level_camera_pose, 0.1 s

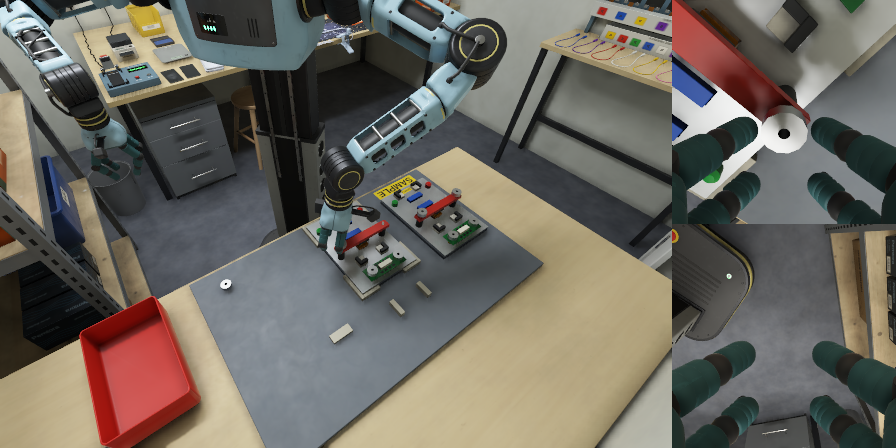R -525 524 656, -3 100 9, -93 0 -37, 31, tips 19 -23 131, 19 24 131, -19 24 131, -19 -23 131. L -9 626 504, -8 100 2, -21 0 -98, 29, tips 19 23 131, 19 -22 131, -19 -22 131, -19 22 131. Base. Camera 716, -1 75 66, 100 1 0
R369631414497600509407500463031t500500500i500500500m500500500r500500500 L498656376492600502479500402029t500500500i500500500m500500500r500500500 B500500500

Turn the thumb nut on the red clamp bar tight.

Rt500499500r500501500 L498657373492600497539500408029t500501500r500499500
